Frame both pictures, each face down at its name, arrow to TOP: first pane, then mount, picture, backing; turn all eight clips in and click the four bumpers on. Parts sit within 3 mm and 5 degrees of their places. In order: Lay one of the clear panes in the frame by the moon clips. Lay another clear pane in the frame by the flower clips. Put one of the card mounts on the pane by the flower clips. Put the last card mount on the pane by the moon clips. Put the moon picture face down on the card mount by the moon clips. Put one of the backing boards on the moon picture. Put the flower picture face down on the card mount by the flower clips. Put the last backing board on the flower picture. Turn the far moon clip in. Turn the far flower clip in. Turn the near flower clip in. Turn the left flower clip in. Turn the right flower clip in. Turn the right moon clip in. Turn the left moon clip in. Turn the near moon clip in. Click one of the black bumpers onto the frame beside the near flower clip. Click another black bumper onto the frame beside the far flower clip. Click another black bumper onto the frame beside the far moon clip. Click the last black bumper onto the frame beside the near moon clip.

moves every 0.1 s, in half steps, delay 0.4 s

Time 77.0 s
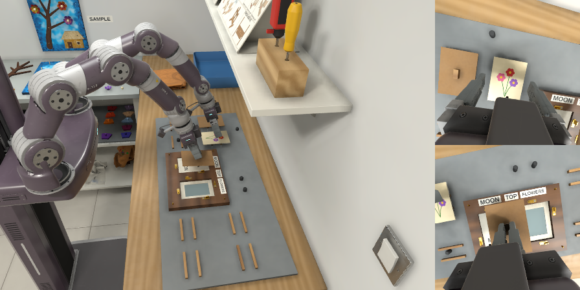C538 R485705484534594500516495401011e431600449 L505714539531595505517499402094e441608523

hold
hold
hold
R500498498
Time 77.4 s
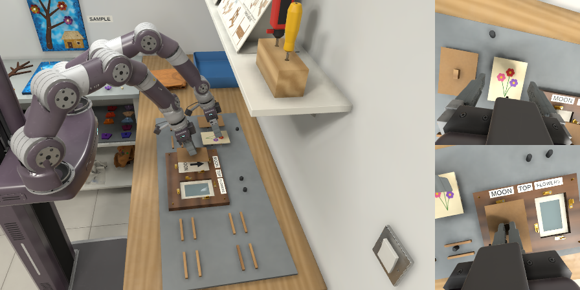C538 R481709491534594500516494402011e429604456 L505715539531595505517499402094e441608523

R502500496
R502500494 L500498496
hold
hold
hold
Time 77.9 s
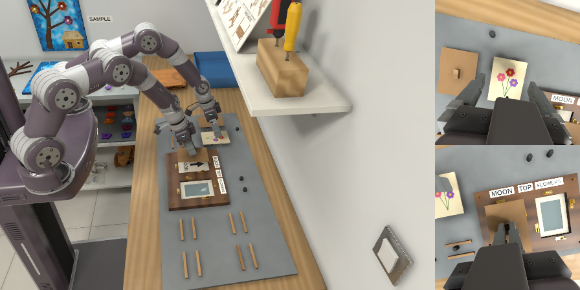C538 R481709491534594500516494402011e429604455 L505714539531595505517499402094e441608523

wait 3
R496516498500500502500 L496518496
R496536498498498502500 L496536494502500500500
R496542498 L496540494
R496536500500498502500 L498532496
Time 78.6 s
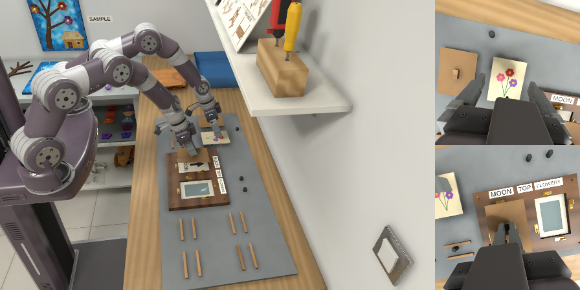C538 R481709491534594500516494402011e429604455 L505715539531595505517499402094e441608522

R496526500 L498522498
R498516498 L498516498
R500506500502500498500
R500504502 L498502498502500500492
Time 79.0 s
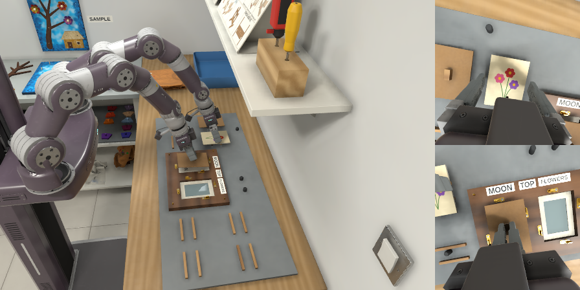C538 R481716491533594499517493402011e431609457 L504722538530595505517500402094e443613522

R502502502502500496500 L498498498
R502502500502500496500 L498498498500500500494
L498498498
R498498500500500500513
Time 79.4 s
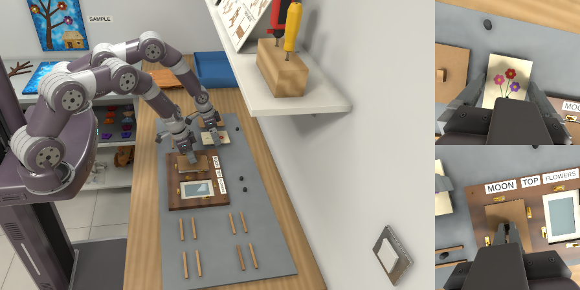C538 R481720491533594500518494402011e432612458 L504725538531595505517500402093e444616523

R498498500500500500500
hold
hold
hold
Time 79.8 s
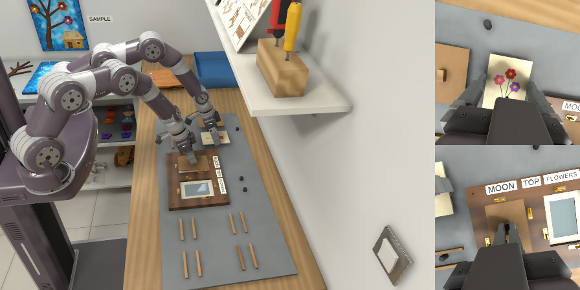C538 R481720492535594501517494402017e431613458 L504725538531595506517500402089e444616522

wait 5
R498498496
hold
hold
hold
R498474496500500500540 L498472498
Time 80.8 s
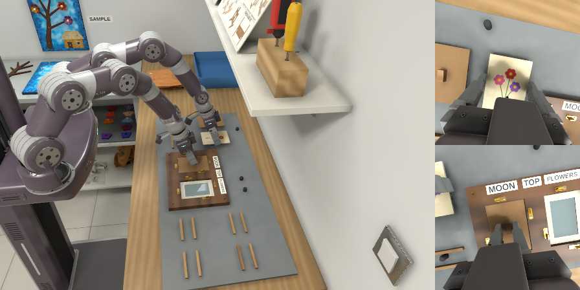C538 R481720492535594501517494402024e431613458 L504725538531595506517500402089e444616522

R493452488500502502540 L494446498502496498500
R478450455502506510540 L476424503504488494500
R467466423507510520534 L458418508506482490500
R471478425509512518500 L464428506503482486500
R482484443509512514500 L480444501501484484500
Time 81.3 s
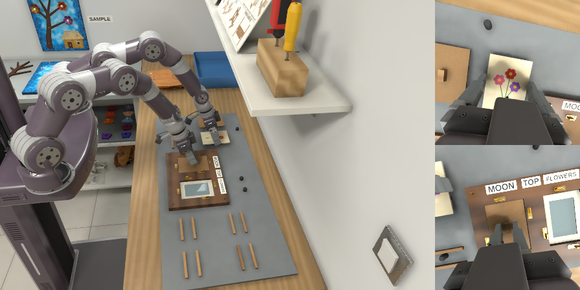C538 R481719491535594501517494402030e431611457 L504723538531595506517500402089e444614522

R488488452508512510500 L490454500501486484500
R490488454508510510500 L490456498499488482500
R490488450508510508500 L486454495499488480500
R509476434512518499500 L487440481493486472500
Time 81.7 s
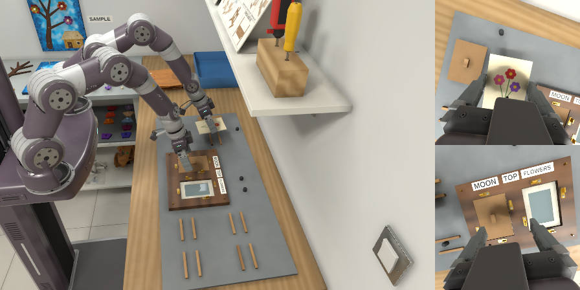C538 R476711480526597503512500401094e430600449 L498708539537592512528501404089e436599521

R536462408515528487500e505482468 L490424462482486463500e413486476
R558452395515534477500e495468428 L493424436466490463500e445460486
R568450395515534473500 L490440412453498474500
R574444403519534471500 L486450401445504482500
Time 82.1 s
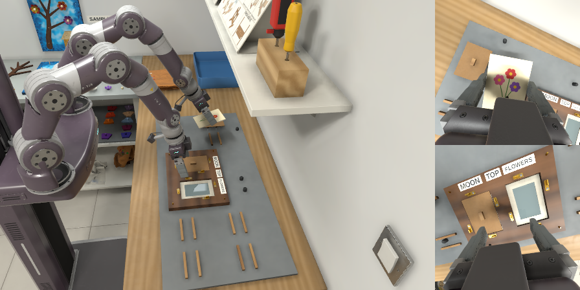C538 R475708469520598508502508400094e432593439 L497697539549586515537495407089e422593517

R574440409523532471500 L480460397442508490500
R559440427527526479500 L478466407446510496500
R534450449534520489500 L481470421452510500500
R519454465540514496500 L483470427454508500500
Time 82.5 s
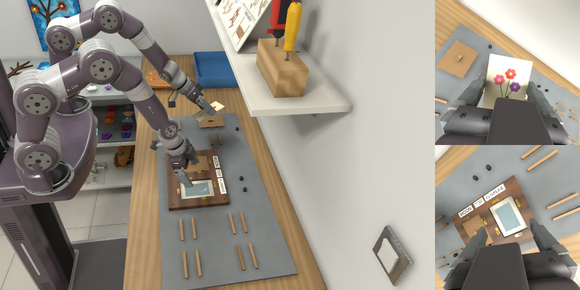C538 R487699448537592513481521404094e430587425 L496682525568574498538463415089e414584514

R507450482546508502500 L483464425450510502500
R496446498552502506500 L481458419444512504500
R481444525556492510500 L475452419442514506500
R466444547555484514500 L471446423442514508500
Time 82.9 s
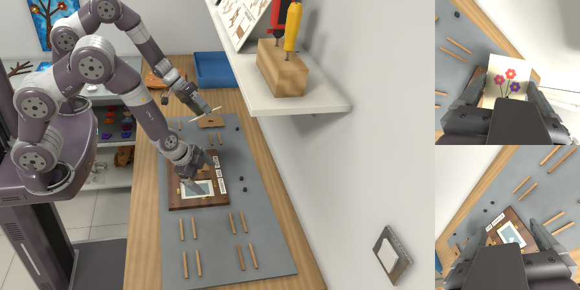C538 R497688435552582524469545416094e434579414 L493674507569565469532434433089e413579514

R451444568553476516500 L467440429440516511500
R439442579551472518500 L463436435442518512500
R433438577549470518500 L460434444444520512500
R431430569549468518500 L460434452448520512500
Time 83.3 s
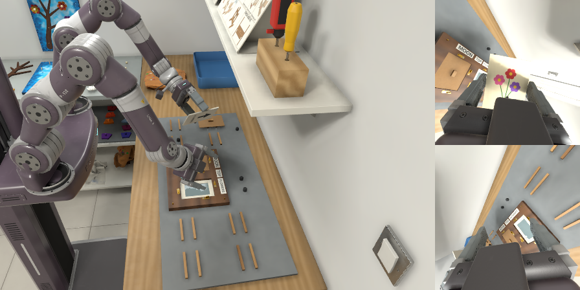C538 R496676436548570554466571438094e433576406 L489665490564550441531414460089e414578514

R428422557551466516500 L467446465458516512500
R428418547551466516500 L473460477470512509500
R431416535547468518500 L484478489482508505500
R435418525545470516500 L492490496
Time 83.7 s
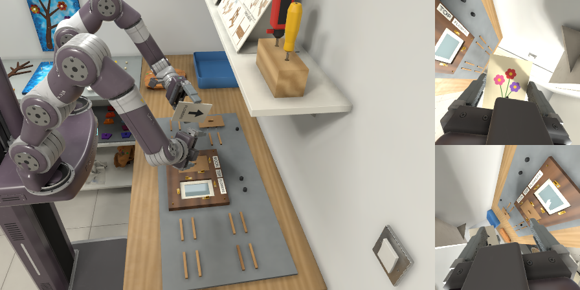C538 R484664451528550582466585460094e432576406 L481651477552527419537407493089e414578515

R449432514537476512500
R464450508526482509500
R480472503514488505500
R488488503506494502500
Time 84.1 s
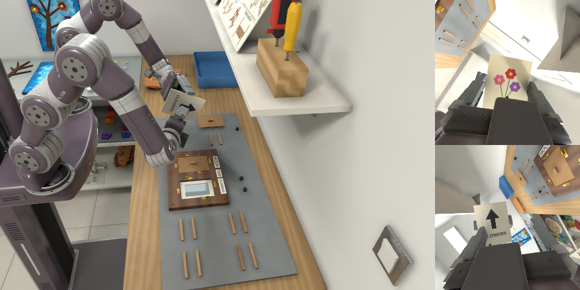C538 R472649459507524597463591480094e433576405 L477644473544514412542409506089e415578515

hold
L498498500
hold
hold
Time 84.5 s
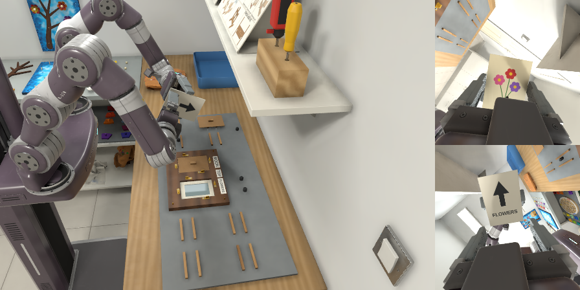C538 R465638461493505600459591492094e433576405 L477644473544514411542409507089e415579515

hold
hold
R498498502
hold
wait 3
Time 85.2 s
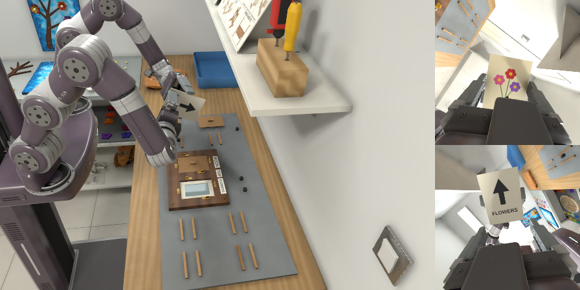C538 R464638461493504600459591493094e433576406 L477644473544514411542409507089e415579515

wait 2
R493498520 L498498502
R492496538502500502500
R490496542
R491498532
R493498522
R495498516
